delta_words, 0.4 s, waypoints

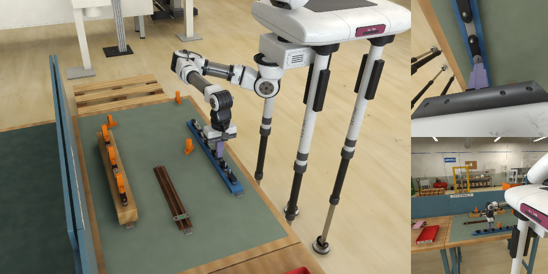R 57 822 1082, 0 100 -1, -93 0 -37, 0. Base. Camera 1738, 0 57 82, 100 -1 0

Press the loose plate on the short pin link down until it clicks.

R down 11 B500500500
